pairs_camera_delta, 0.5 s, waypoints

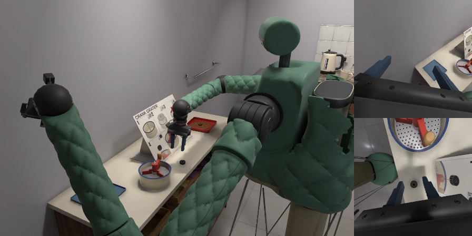R 3 151 1453, -8 96 27, -90 -19 40, 49. L -400 -1 867, -47 19 86, 88 19 44, 110. Camera 834, 0 -92 -39

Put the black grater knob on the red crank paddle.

R: position x=+27 y=+53 z=+63 rotation rx=+7.9 ry=-2.1 rz=-6.2 grip=-1 | L: position x=+0 y=+0 z=+0 rotation rx=+0.0 ry=+0.0 rz=+0.1
